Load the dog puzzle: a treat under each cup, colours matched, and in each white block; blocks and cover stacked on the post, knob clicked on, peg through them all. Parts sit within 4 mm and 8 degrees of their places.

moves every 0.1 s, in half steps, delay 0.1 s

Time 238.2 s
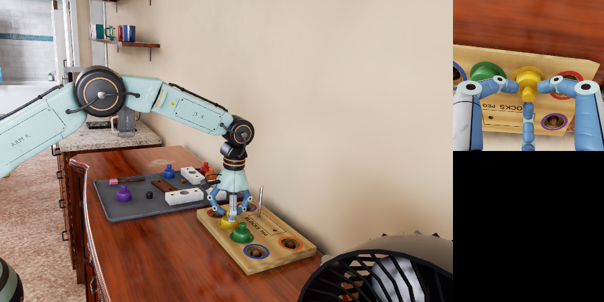C518 R508621467500600500492500600033t500475633i521512632m478512632e431534437

hold
Ri500501500
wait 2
R499488502t500499500i501501500
R498474506
R486462522
R472460544
R455472574
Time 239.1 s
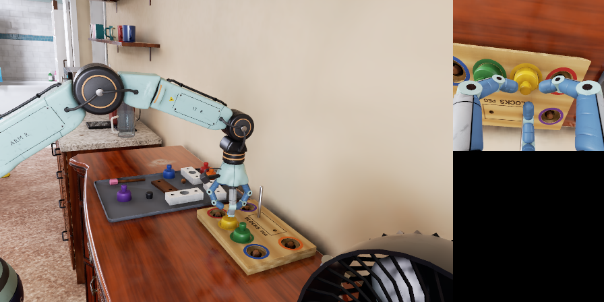C518 R507616469500600500492500600035t500474633i522513633m478513632e429532437

R444484595
R438494603501500498500
R435498606
R435498604503500500500
R436498605504500498500
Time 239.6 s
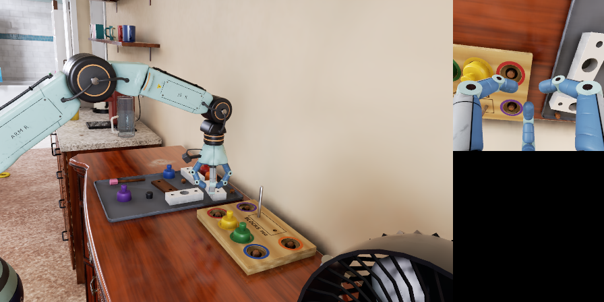C518 R491611494501600500492500600035t500474633i522513633m478513632e421529448

R436498605
R435498606501500498500
R436498605501500498500
R436498605504500498500
R436498605504500498500
